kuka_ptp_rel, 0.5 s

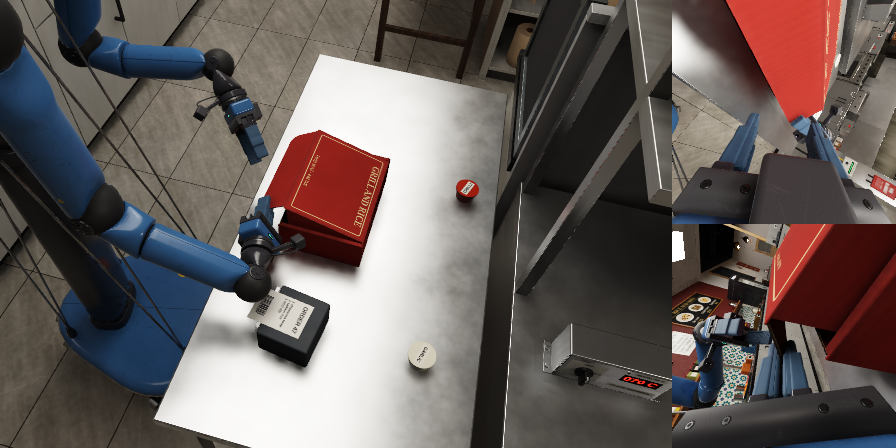R joints 13 3 71 79 -100 134, 423 -76 104, 1 99 -13, 47 -12 -87, 7. L joints -7 -22 119 45 -62 31, 394 37 139, 45 -69 -57, 31 -48 82, 59. Torso joints 815. Base. Camera 543 -824 1067, 3 59 -81, 100 2 6

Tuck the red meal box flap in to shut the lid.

R: PTP_REL {A1 0.04, A2 -0.21, A3 3.21, A4 -0.21, A5 0.17, A6 -0.91}
R: GRIP(0.2)
L: PTP_REL {A1 -0.55, A2 2.25, A3 -1.27, A4 -0.63, A5 -0.32, A6 1.23}
